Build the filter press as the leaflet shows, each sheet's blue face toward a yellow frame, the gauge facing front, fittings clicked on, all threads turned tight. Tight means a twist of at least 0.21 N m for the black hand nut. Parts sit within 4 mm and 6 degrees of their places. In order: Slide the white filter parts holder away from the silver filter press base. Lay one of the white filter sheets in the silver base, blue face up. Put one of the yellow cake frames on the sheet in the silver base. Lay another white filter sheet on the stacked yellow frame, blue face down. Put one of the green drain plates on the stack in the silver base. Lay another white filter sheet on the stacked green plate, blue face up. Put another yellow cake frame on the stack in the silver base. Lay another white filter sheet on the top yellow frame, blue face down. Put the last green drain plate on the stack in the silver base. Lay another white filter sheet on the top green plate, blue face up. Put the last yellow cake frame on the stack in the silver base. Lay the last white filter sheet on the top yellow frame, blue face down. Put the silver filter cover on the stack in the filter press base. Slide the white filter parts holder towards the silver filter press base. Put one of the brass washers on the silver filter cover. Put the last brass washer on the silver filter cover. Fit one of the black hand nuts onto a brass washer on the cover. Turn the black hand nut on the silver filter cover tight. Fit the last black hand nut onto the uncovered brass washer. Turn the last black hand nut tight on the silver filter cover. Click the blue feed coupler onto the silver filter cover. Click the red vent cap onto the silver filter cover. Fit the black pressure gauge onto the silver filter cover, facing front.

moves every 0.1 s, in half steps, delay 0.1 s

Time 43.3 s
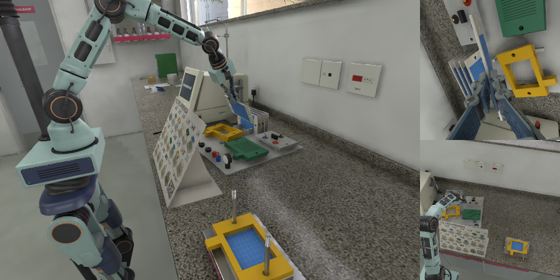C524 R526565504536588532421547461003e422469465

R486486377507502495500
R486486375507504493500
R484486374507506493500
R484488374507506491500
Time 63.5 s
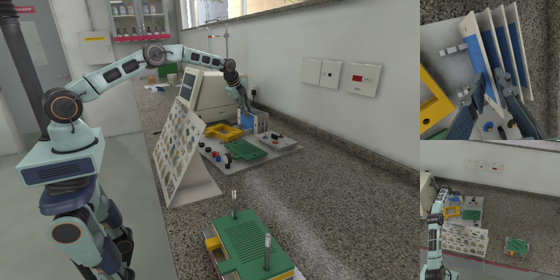C524 R547593544539590520580456541019e445512487

hold
hold
hold
hold
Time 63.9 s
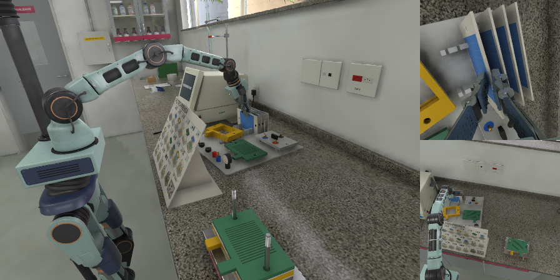C524 R547593544539590520580457541009e445512487

hold
hold
hold
R506498503
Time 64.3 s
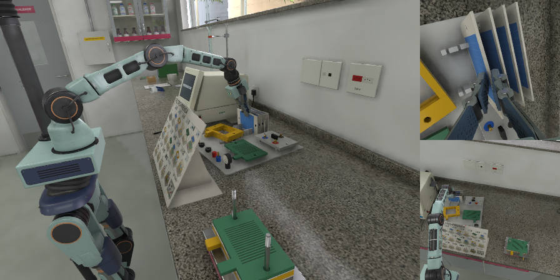C524 R547593544538591519580458542008e446513487

R508492503
R508470503
R504444503
R489422494
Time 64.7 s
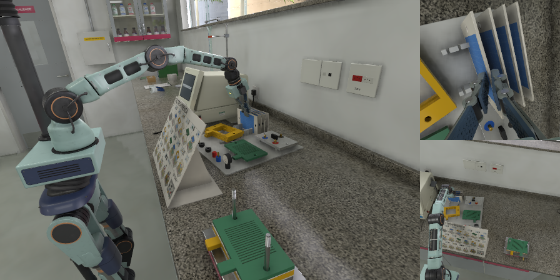C524 R547593544536591518581460542008e446515487

R472436484507502495500
R461444464515512506500
R452440442525522520500
R449436420532530527500
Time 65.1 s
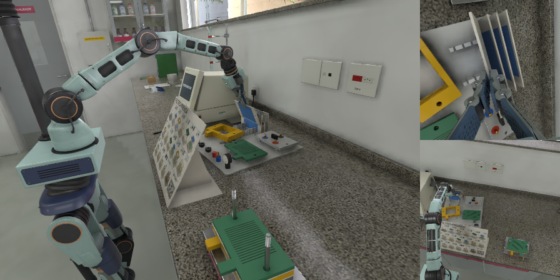C524 R542578539536590522583458537003e440498483

R451440406534538531500
R460450397534546533500
R473460397534550533500e478448430
R481470394532552531500
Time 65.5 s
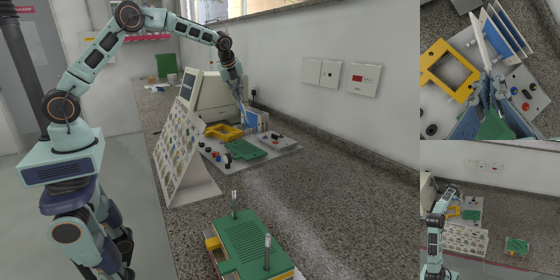C524 R532565519526589536596471501003e435479465

R488476389530554527500
R494480386531554525500
R495482382531554525500
R495484382531552525500
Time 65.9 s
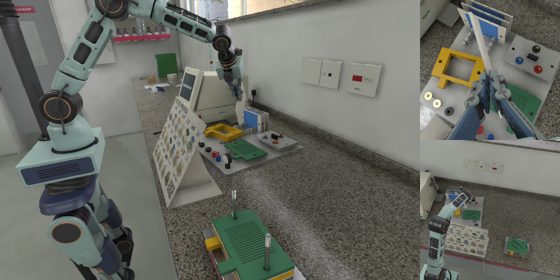C524 R529559492527583549588499453003e429469447

R494482378531552525500
R494482378531550523500
R492484378531548521500
R490484375531546521500
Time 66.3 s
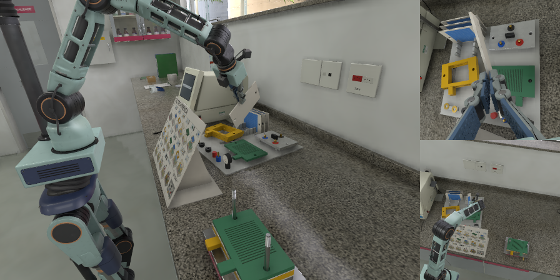C524 R528556468532577556566524429003e426466438

R488486377532542519500e494500459
R489488379532540517500
R490492375532542515500
R486494373532542513500
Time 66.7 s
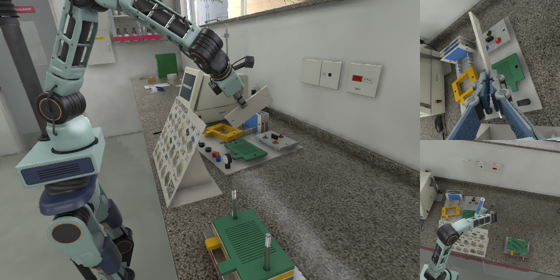C524 R526553441542567561534550421003e424466428

R486498375532540513500
R486502377533538511500
R485504379533536507500
R480506376532536503500
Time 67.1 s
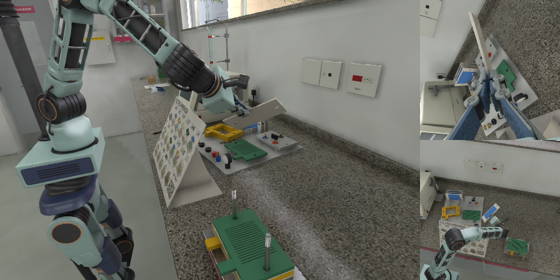C524 R523552413555556561505571430003e424468417

R476506375532536501500
R471508379530534500500
R469510378531530498500
R465514382529528494500
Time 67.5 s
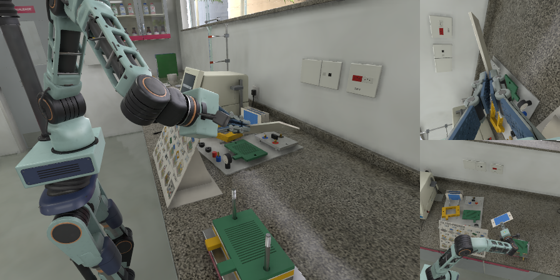C524 R517553386571543557487586451003e424473403

R461522381527530494500e497540435
R458532387527528492500
R456544397526528490500
R459566407526528488500
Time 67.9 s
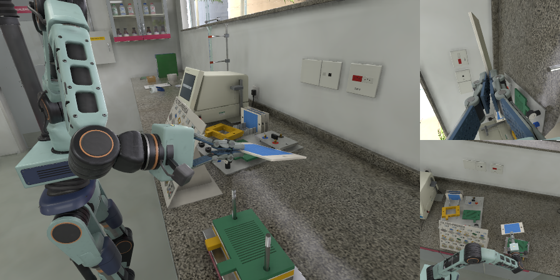C524 R509558360583528548483595474003e424483388

R462580426524526487500
R472580445518522490500
R483566467511516494500
R492536487507508497500
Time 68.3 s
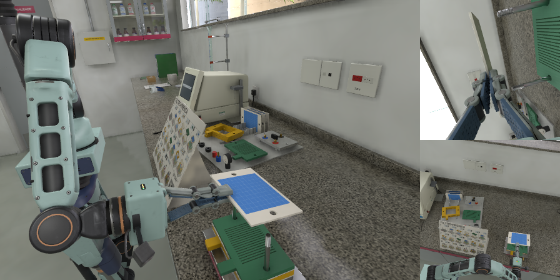C524 R501574343593512534489599494003e422498373

hold
hold
hold
R500510502498500502500
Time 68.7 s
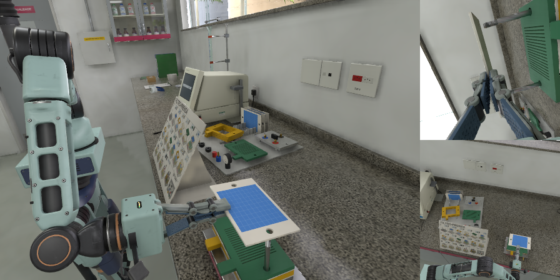C524 R500579341594510531490599497003e422502370

R497520504
R497524504
R500526500
R500540498500500502500
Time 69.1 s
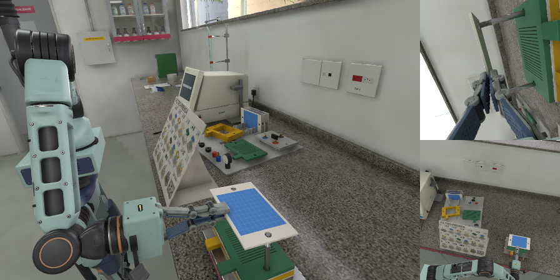C524 R499582342594511531489599496003e422503370

R500558500
R498564500
R498560498500500502500e514546490
R498548500e511536494
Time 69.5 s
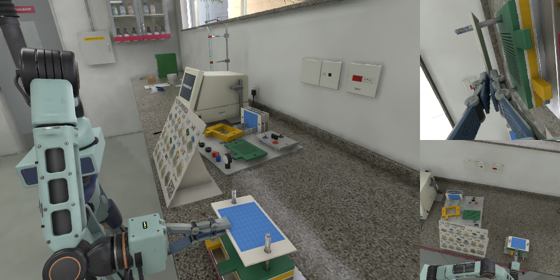C524 R500594342594512532489599496003e423512366

R498534500498502502500
R498516500
hold
hold
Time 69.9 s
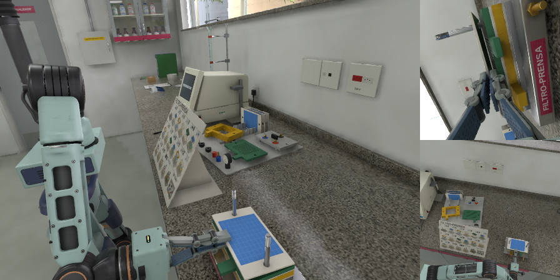C524 R499601342594513531488599495003e425518365

hold
R500496498500500500510
R496492497500500500507
R479492493
R463490493499498504500
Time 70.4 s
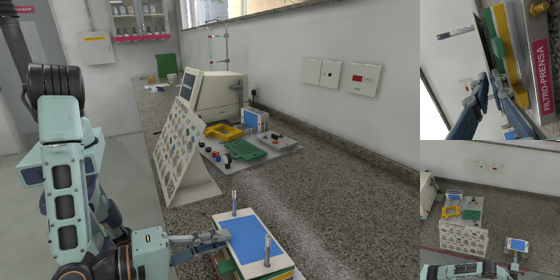C524 R499600342594513531488599495013e425517365

R460468510494490511500
R470444538489480521500
R486430569486470526500
R499426589486466528500
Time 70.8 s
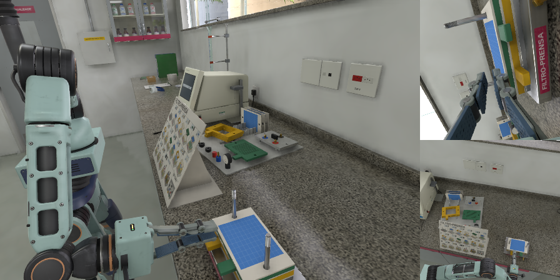C524 R491593344590522537480598490013e423506369

R518432600486466524500
R533442606489468521500
R547452606491472517500e524448582
R556458603494476515540
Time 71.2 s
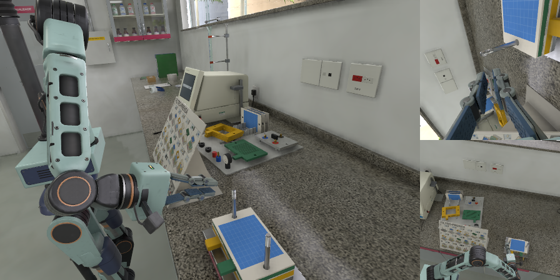C524 R496577368572543555466590473013e428484391

R564464604494476515540
R566466601494478513540
R570470599496482516540
R572474599496486516540
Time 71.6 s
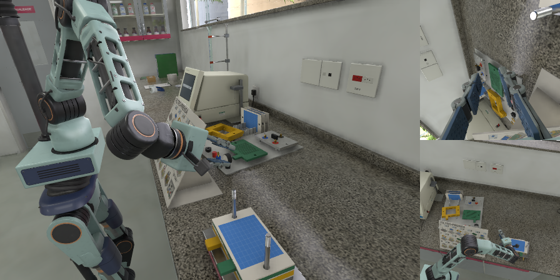C524 R508570388558552563463585464040e431479402

R570480601495490518540
R566484603495492520540
R555490607497498524536
R546500612496504526500
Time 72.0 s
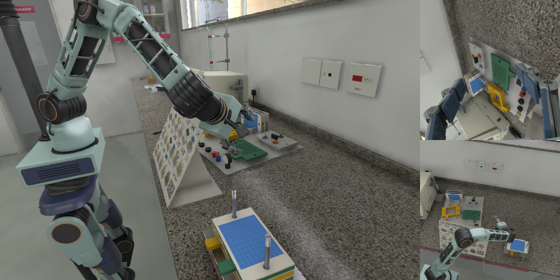C524 R523565410544562565455578457097e436478415

R529508617495510523500
R513514621493514523500e494480580
R497520621491516521500e486478581
R491524620489516519500e479478576
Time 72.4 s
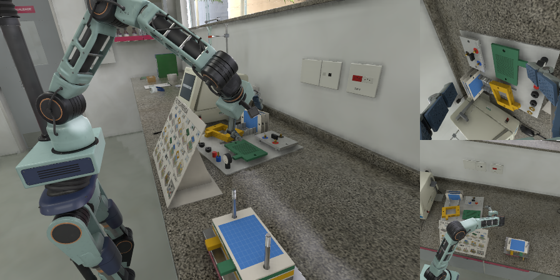C524 R530567436535572560438566458119e437476430

R483526619489514517500e478480570
R478528620490512515500e476484569
R477530620488510514500
R477530620486508512500
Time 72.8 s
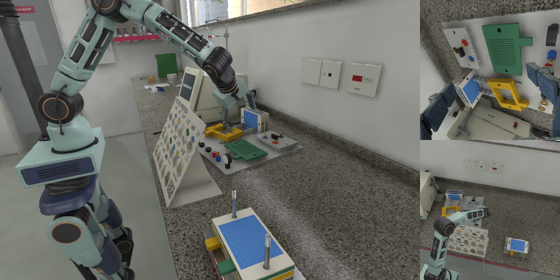C524 R526573466531581549424552461119e431471450

R477532616484506512500
R477534618484504512500
R479536618482500512500
R479538614480498511500
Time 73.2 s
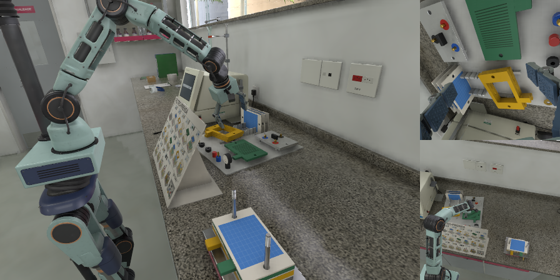C524 R521580492525589538419540458119e429474466

R479542614476496513500
R482548611474492512500e506570600
R484558607469488516500
R488564597467486519500
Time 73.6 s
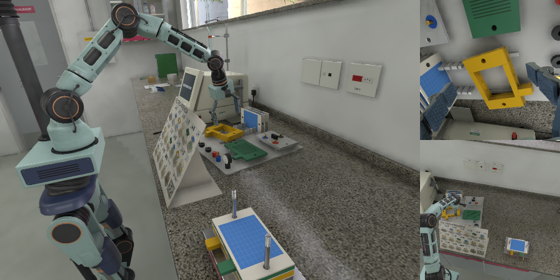C524 R517590517514597521418523448119e430490488

R491560575469488518500
R492550553476490515500
R496526528489494508500
R501508508498498502500
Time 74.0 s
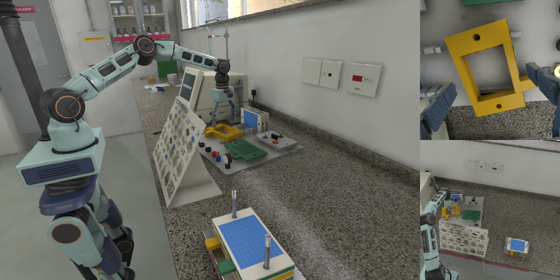C524 R515602532500600500421500438119e437513497

hold
hold
hold
hold
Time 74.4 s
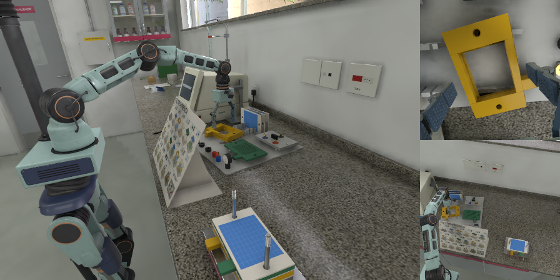C524 R515603532500600500422499438119e437513497

R502518500
R502538500
R502542500
R500534500
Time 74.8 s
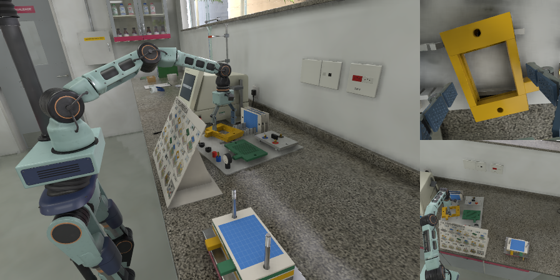C524 R515606532500600500422500438119e438515497

R500518500
R500506500
hold
R500500500500500500480
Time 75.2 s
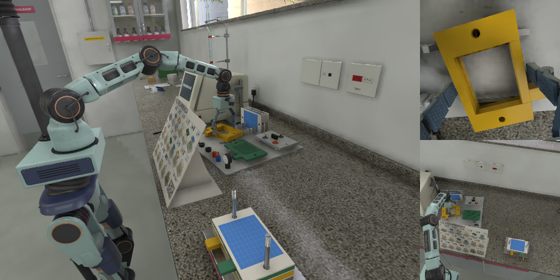C524 R515611532500600500422500438119e439517498

hold
hold
hold
hold
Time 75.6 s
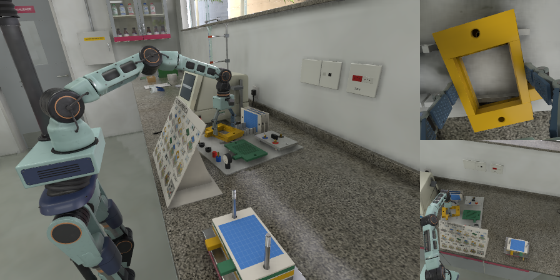C524 R515611532500600500422500438110e439517498

hold
hold
hold
R501472492500496498500
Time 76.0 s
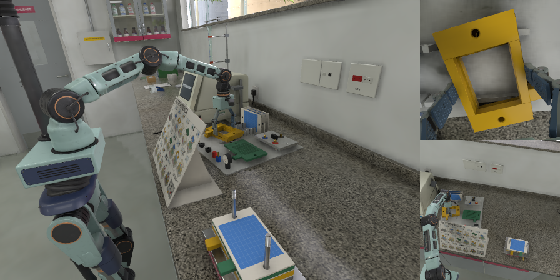C524 R515611532500600500422500438109e439517498

R505442479500490498500
R514426447501480494500
R521432414499472492500
R524442392497472493500
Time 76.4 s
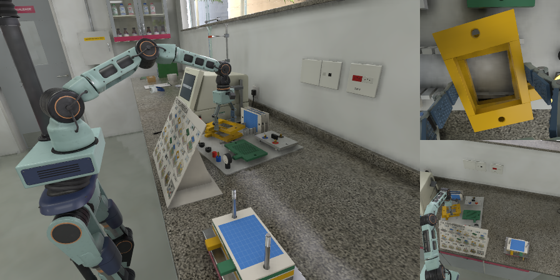C524 R517601527502600500427502432109e437508495

R525456386497478495500e496446461
R527466381495482495500
R526470378495484495500
R526472376497484493500
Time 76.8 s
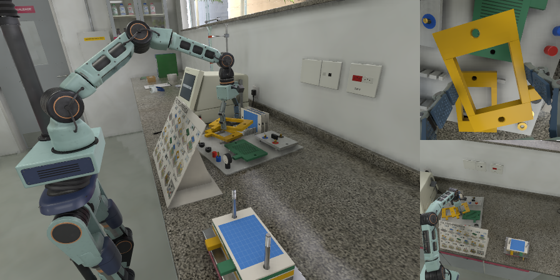C524 R523590499508600499442503418109e436492483

R526474376497486493500
R526474376495486495500
R525476380497486495500
R524478378497486495500
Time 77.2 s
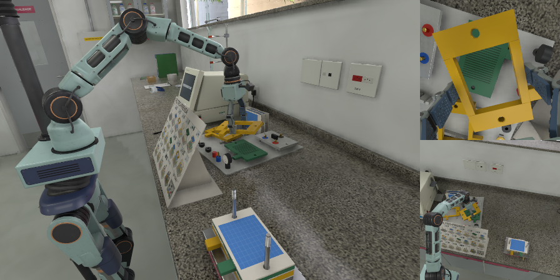C524 R528585474512599498451504413109e437486474

R520476376497486493500
R516478375497488493500
R512480376497490495500e507490449
R506482374497494495500e509492449
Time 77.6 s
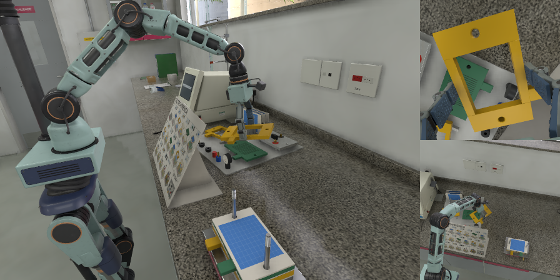C524 R532581447516599497461504408109e439482461

R502482375e508492445
R494482374500504498500e506494442
R486484377502508498500e504496444
R476482375502514500500
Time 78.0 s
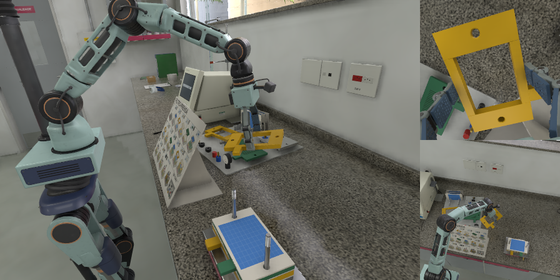C524 R532577416518598497462504408109e441480445

R469480380504520501500
R459476381506526503500
R450476386508532503500
R443478391507538505500
